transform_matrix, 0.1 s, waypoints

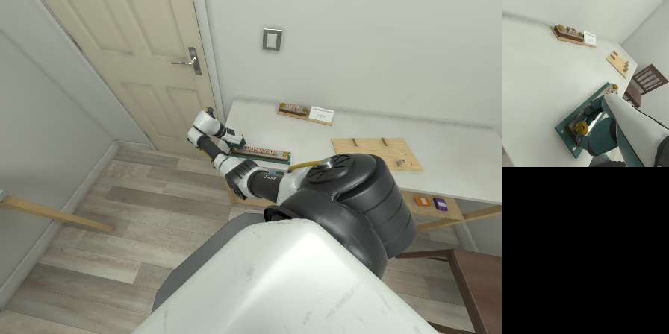R 485 -352 42, 0 0 -100, -52 -85 0, 20, tips 14 29 124, 24 64 125, 6 64 125, -10 43 56, -22 42 51. Base. Head -43 58. Camera 45 -49 708, 38 -36 -85, -68 -73 0
matrix: 0.852 -0.524 -0.001 0.485 -0.524 -0.852 0.000 -0.352 -0.001 0.000 -1.000 0.042; gripper: 0.020; thumb: 0.014 0.029 0.124; index: 0.024 0.064 0.125; middle: 0.006 0.064 0.125; ring: -0.010 0.043 0.056; little: -0.022 0.042 0.051
base: 0.000 0.000 0.000
head: -0.746 1.018

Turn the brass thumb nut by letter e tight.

matrix: 0.577 -0.817 -0.001 0.484 -0.817 -0.577 0.000 -0.352 0.000 0.001 -1.000 0.042; gripper: 0.005; thumb: 0.016 0.042 0.121; index: 0.023 0.059 0.124; middle: 0.006 0.061 0.124; little: -0.021 0.041 0.051
base: 0.001 0.000 0.000
head: -0.761 1.014
